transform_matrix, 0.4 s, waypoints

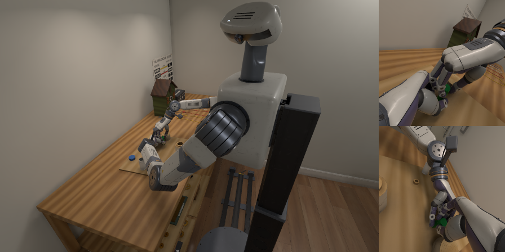R 573 -158 58, 0 0 -100, 48 88 0, 12, tips 13 35 123, 23 57 124, 6 65 125, -10 42 56, -22 42 51. L 574 -156 30, -28 -77 -57, -94 35 0, 4, tips 15 -35 123, 15 -62 125, 7 -45 62, -10 -43 56, -22 -42 51. Base. Camera -70 616 711, 43 -75 -50, -87 -49 -1
right matrix: -0.878 0.479 -0.001 0.573 0.479 0.878 0.004 -0.158 0.002 0.003 -1.000 0.058; gripper: 0.012; thumb: 0.013 0.035 0.123; index: 0.023 0.057 0.124; middle: 0.006 0.065 0.125; ring: -0.010 0.042 0.056; little: -0.022 0.042 0.051
left matrix: -0.200 -0.939 -0.281 0.574 -0.535 0.345 -0.771 -0.156 0.821 -0.004 -0.571 0.030; gripper: 0.004; thumb: 0.015 -0.035 0.123; index: 0.015 -0.062 0.125; middle: 0.007 -0.045 0.062; ring: -0.010 -0.043 0.056; little: -0.022 -0.042 0.051
base: 0.000 0.000 0.000

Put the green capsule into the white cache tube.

right matrix: -0.566 0.825 0.003 0.572 0.825 0.566 0.001 -0.161 -0.001 0.003 -1.000 0.053; gripper: 0.000; thumb: 0.018 0.062 0.112; index: 0.021 0.048 0.120; middle: 0.005 0.049 0.118; ring: -0.010 0.043 0.056; little: -0.021 0.041 0.051
left matrix: -0.198 -0.940 -0.279 0.576 -0.537 0.342 -0.771 -0.156 0.820 -0.003 -0.572 0.029; gripper: 0.000; thumb: 0.016 -0.047 0.119; index: 0.018 -0.044 0.119; middle: 0.007 -0.045 0.063; ring: -0.010 -0.042 0.057
